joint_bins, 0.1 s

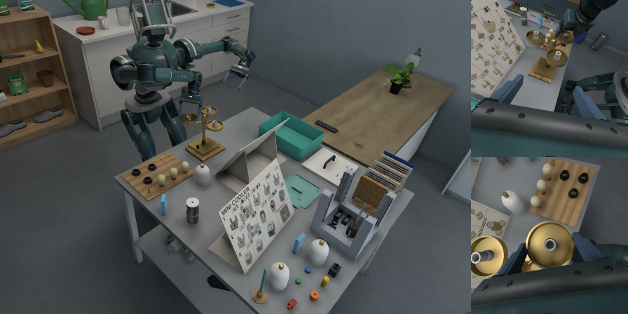R joints 114 10 -110 109 95 -96 -27, 397 -75 230, 24 -44 -86, -87 -50 1, 89. L joints 66 86 -58 111 -41 68 -62, 395 263 309, 14 -81 -57, -99 -17 0, 99. Torso joints 366. Base. Camera 1527 -1063 1193, -48 61 -63, 74 67 8

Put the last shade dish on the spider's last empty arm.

126 127 127 128 126 129 129 183 128 128 128 128 128 128 128 230 128 128 128 128
